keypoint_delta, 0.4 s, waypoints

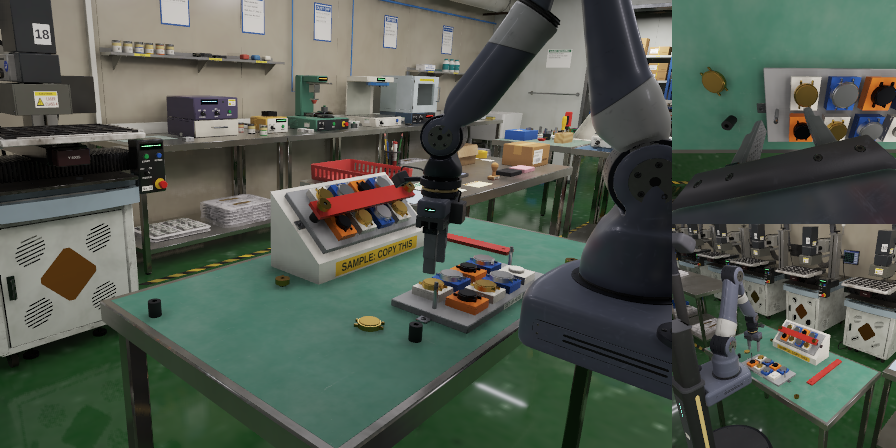R 185 306 880, 1 100 1, 43 -1 90, 57. Base. Camera 404, 1 27 96, 100 -3 0

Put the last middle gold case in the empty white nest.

R392523438514498491483500502 B500500500
